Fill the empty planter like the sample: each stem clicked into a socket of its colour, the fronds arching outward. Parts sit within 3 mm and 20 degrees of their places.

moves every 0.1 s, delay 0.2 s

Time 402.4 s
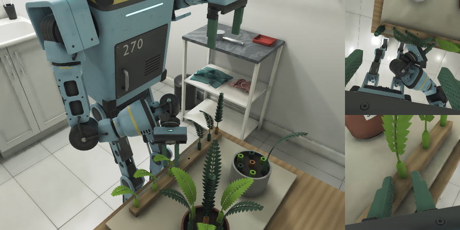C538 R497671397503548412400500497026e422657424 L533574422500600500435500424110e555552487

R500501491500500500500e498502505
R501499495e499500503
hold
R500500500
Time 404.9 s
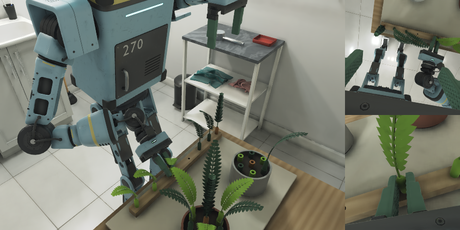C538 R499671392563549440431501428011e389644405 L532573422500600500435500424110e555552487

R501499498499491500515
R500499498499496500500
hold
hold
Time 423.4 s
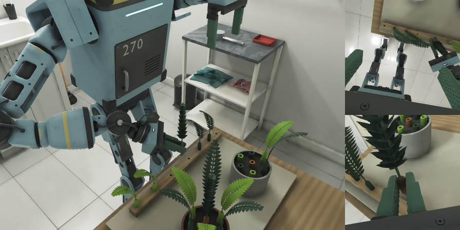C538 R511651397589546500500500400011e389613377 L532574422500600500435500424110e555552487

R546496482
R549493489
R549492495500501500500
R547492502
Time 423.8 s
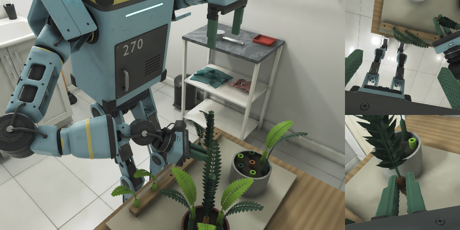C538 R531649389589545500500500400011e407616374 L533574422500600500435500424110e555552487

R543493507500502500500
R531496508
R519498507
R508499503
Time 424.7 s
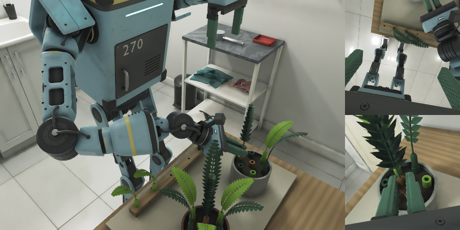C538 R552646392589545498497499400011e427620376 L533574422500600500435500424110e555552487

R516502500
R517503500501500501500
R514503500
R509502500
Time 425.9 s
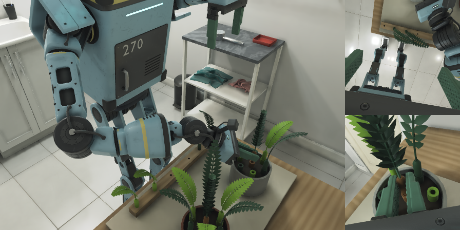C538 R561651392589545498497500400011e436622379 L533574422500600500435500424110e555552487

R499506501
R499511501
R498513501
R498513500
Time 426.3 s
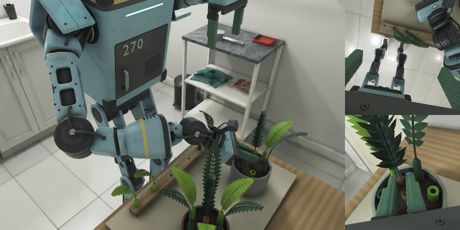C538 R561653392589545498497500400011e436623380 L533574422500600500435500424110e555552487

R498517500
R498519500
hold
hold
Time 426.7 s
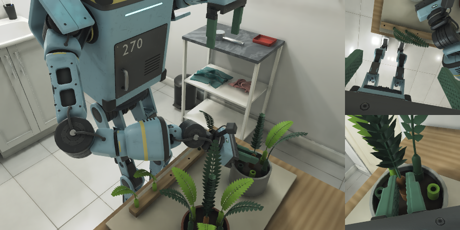C538 R561653392590543498498500400011e435624381 L532574422500600500435500424110e555552487

hold
hold
R498513500
R498507501
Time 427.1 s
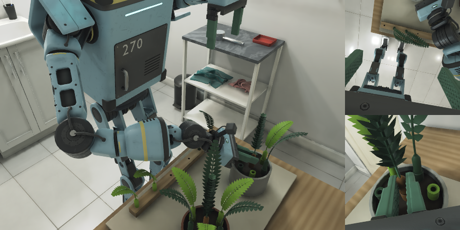C538 R561653392590543498498500400011e435624381 L532574422500600500435500424110e555552487

R498503501e500495497
R498501501500500502510e500495497
R498500501500500501508
hold
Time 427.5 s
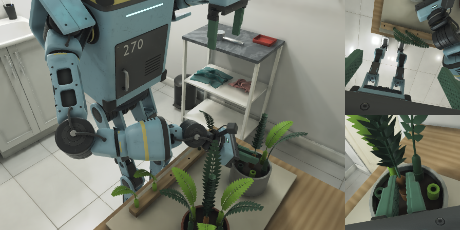C538 R561654392589545498498500400017e435623380 L533574422500600500435500424110e556552487

hold
hold
hold
hold
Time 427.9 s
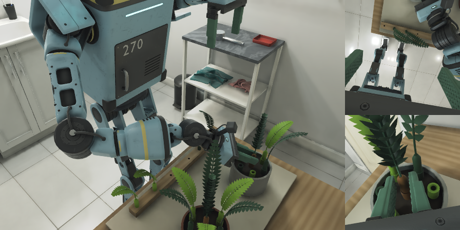C538 R561653392589545498498500400019e435622380 L532573422500600500435500424110e555552487

hold
hold
R500502500
hold
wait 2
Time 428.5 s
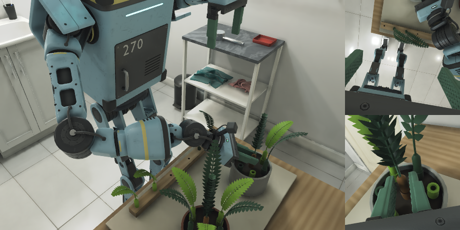C538 R561653392589545498498500400019e435622380 L533573422500600500435500424110e555552487

R496501501
R492500501
R488499500
R485498498500501500500
R477494492500503500500
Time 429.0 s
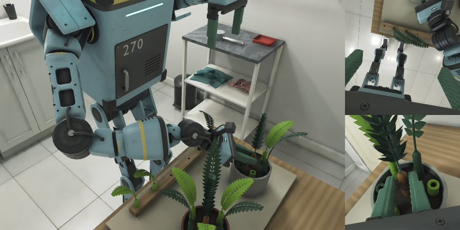C538 R558653392589545498498500400019e432623379 L533573422500600500435500424110e555552487

R470490487500505500507
R467491486500507499500
R466498488500508499500
R463510494500509500500
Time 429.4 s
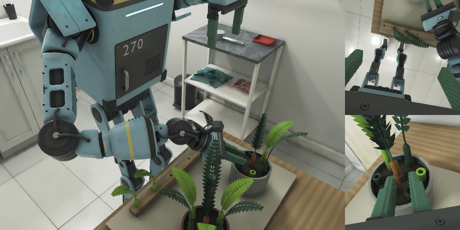C538 R548650388589545493492500400026e421623378 L533573422500600500435500424110e555552487

R461519502500510500500e465516514
R458523509500511500500e464520519
R457522512499512500500e464520523
R455518513499512500500e464516523
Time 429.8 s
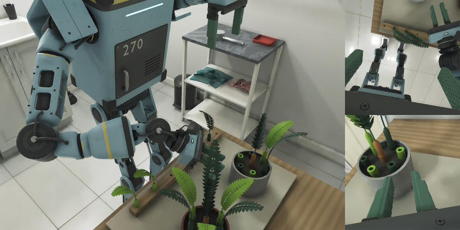C538 R531655387587544480478500402026e405629383 L533574422500600500435500424110e555552487

R453513512500512500500e463510522
R452515509500512501500e463504520
R452515504500511501500
R451514499500510501500
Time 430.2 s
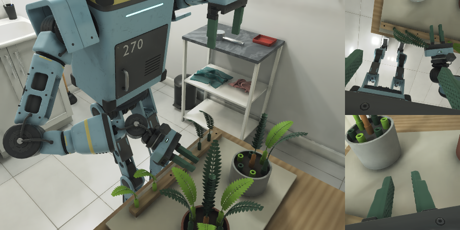C538 R511662392582545465461500408026e389634393 L533574422500600500435500424110e555552487

R451514494500510501500
R456511486500510501500
R463508480501509501500
R476505481501507501500e486483495
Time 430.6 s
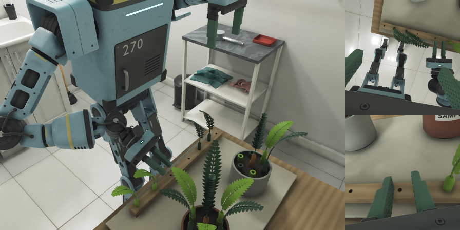C538 R490667391575546453447500415026e373628398 L533574422500600500435500424110e555552487

R487503485500504501500
R495501491
R498500497500501500500
hold
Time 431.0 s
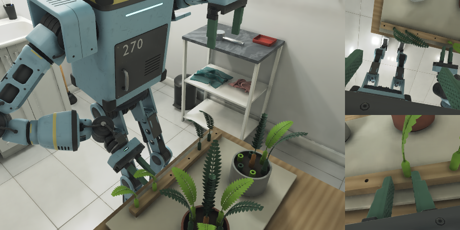C538 R480669383570547447440500420026e369623396 L533574422500600500435500424110e555552487

hold
R505503497
R509506493
R511507491
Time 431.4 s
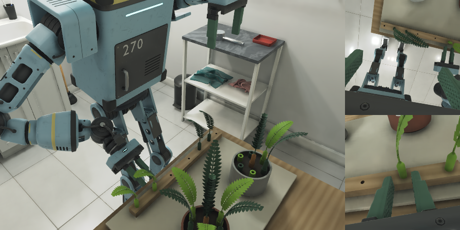C538 R480669383570547446439500421026e370623396 L533574422500600500435500424110e555552487

R511506491
R509503493
R507501495
hold
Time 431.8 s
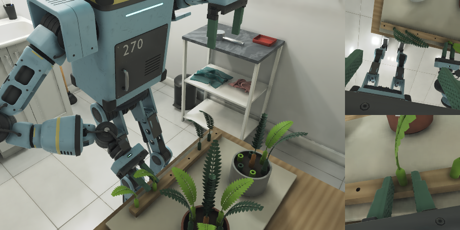C538 R485672379570547446439500421026e373627396 L533574422500600500435500424110e555552487

hold
hold
R500499500500500500480
hold
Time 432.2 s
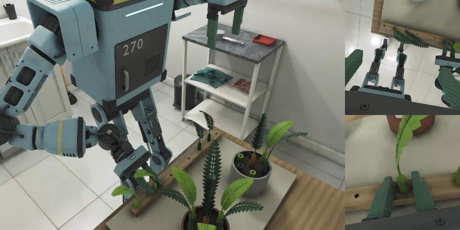C538 R486672379570547446439500421026e374627396 L533574422500600500435500424110e555552487

hold
hold
hold
hold
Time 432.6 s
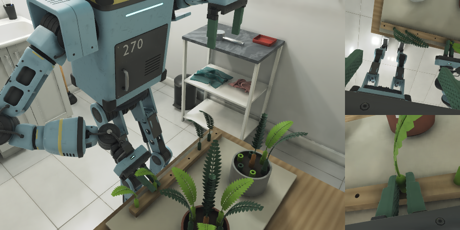C538 R486672379570547447439500420011e374627396 L533574422500600500435500424110e555552487

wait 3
R499500499
hold
hold
R500496499
R500491499
R500485499
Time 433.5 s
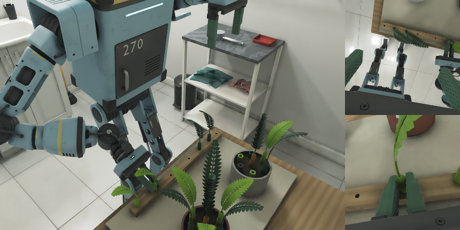C538 R486671379570547447439500420011e374627396 L533574422500600500435500424110e555552487

R501482500
R510479500499498500500
R521478501500495500500e514497487
R535480502501492500500e524502485
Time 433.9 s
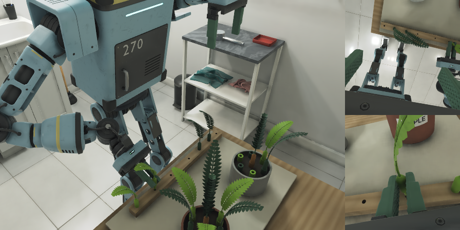C538 R488664378571547447440500420011e374624393 L532573422500600500435500424110e555552487

R546483503501489500500
R551486503500488500500
R551487503500487500500
R551488503500487500500
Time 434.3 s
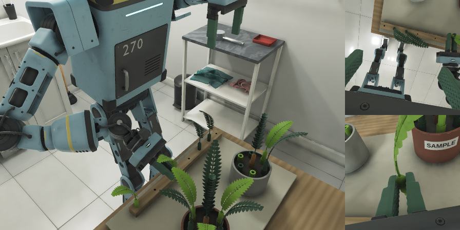C538 R506656379578547458453500412011e388627387 L533574422500600500435500424110e555552487

R552487503501487499500
R551487504501487499500
R550487504500488500500
R549488504500488500500e544488488
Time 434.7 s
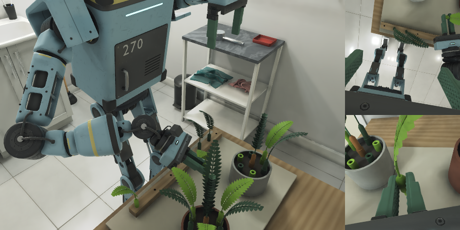C538 R529651381585547474471500404011e406628382 L533574422500600500435500424110e555552487

R545489504501489500500e540485489
R532492503501492500500e529488493
R519495502500495500500
R509498501
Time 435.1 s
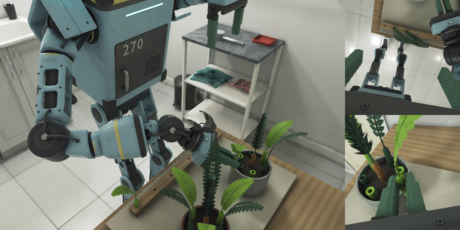C538 R547647382587547488486500401011e423622378 L533574422500600500435500424110e555552487

hold
hold
hold
R505501499
R511502498
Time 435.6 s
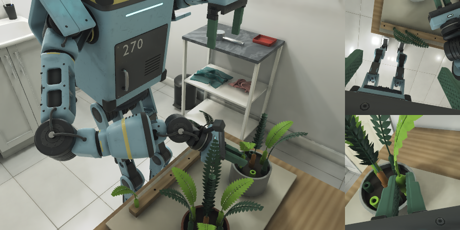C538 R550646383588547489488500401011e425622377 L533574422500600500435500424110e555552487

R515502498
R516502498
R514503498
R510504499
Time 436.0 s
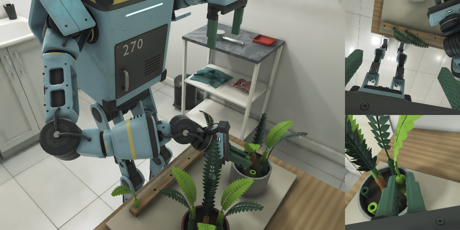C538 R555647382588547489488500401011e431622378 L533574422500600500435500424110e555552487

R505505499
R502506500
R500509500
R500510500
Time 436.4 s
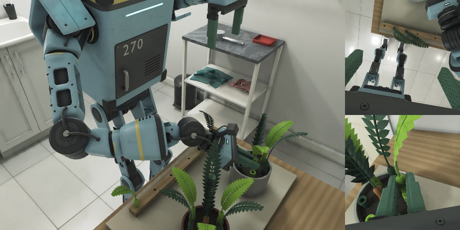C538 R559649381588547489488500401011e433623380 L533574422500600500435500424110e555552487

R499509500
hold
hold
hold
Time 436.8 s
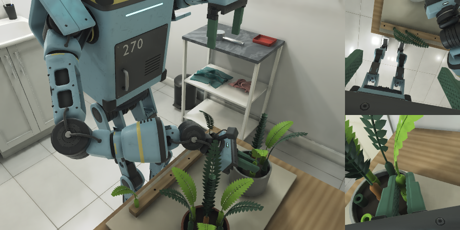C538 R559652381588547489488500401011e433624380 L533574422500600500435500424110e555552487

R499504500
R499509500
R499513500
R498513500
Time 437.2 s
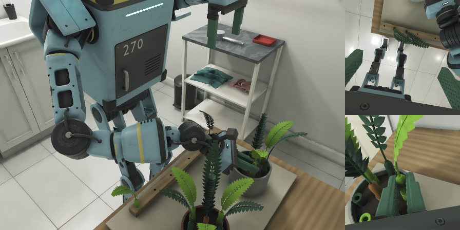C538 R559653381588547489488500401011e433625381 L533574422500600500435500424110e555552487

R498516500
R498518500
R498519500
hold
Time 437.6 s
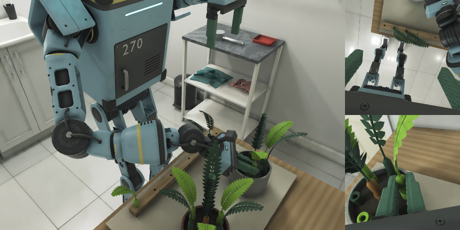C538 R559653381589545489488500401011e433625382 L532574422500600500435500424110e555552487

hold
hold
R498512500
R498507500
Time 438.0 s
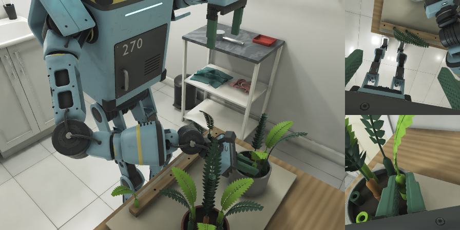C538 R559654381589544489488500401011e433626382 L532574422500600500435500424110e555552487

R498504500
R498501500501500503510
R498501500501500503508
hold
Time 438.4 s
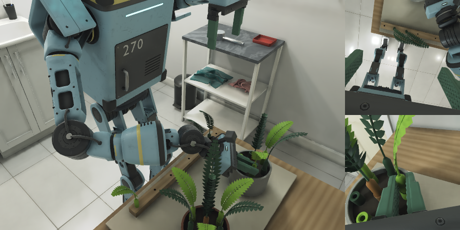C538 R559654381589545489488500401012e433626381 L533574422500600500435500424110e556552487

hold
hold
hold
hold
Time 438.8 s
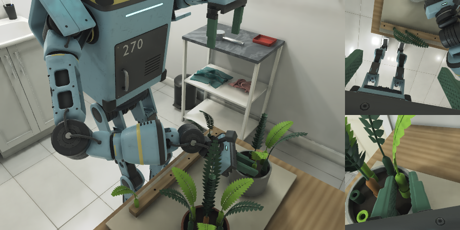C538 R559654381588547490488500401019e433625381 L532573422500600500435500424110e555552487

hold
R500501501
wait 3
R497501500
R493500501
R488499501
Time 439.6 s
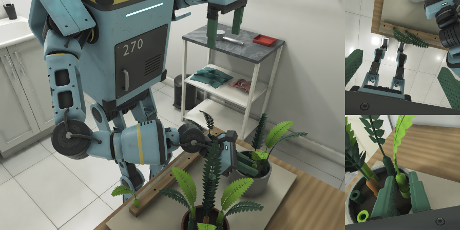C538 R558654382588547490488500401019e433625381 L533573422500600500435500424110e555552487

R485497502
R482491503500499500500
R479485504500498500507e480490490
R480487507500497499500e480490491
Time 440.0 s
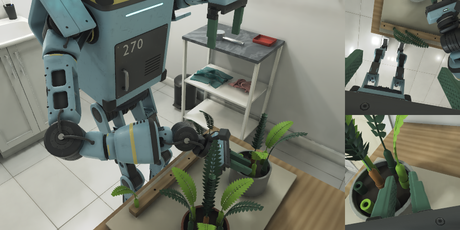C538 R552652383588547490489500401019e427624379 L533573422500600500435500424110e555552487

R482496510500496499500
R481511515500495500500
R478521520500494500500
R474523524500493500500
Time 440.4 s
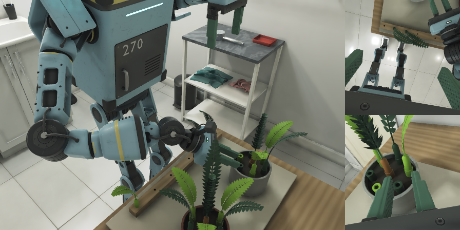C538 R543650387588546495494500400026e418622377 L533573422500600500435500424110e555552487

R471519528500492500500
R470516532500492500500
R469517534499492500500
R468517535499492500500
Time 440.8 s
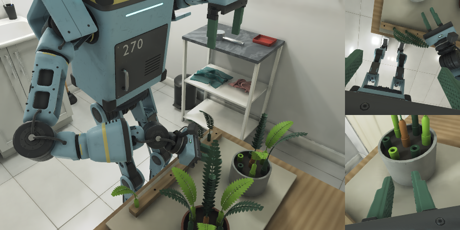C538 R531658399589546505505500400026e407624379 L533573422500600500435500424110e555552487

R470517535500493500500
R476518535500493501500
R483517534500494501500
R491514525500496501500
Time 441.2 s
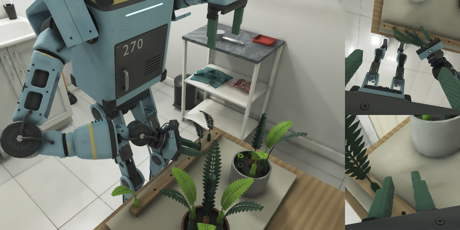C538 R518666414587547514516500401026e397627383 L532574422500600500435500424110e555552487

R496511516
R499505507500499500500
R500502502
hold
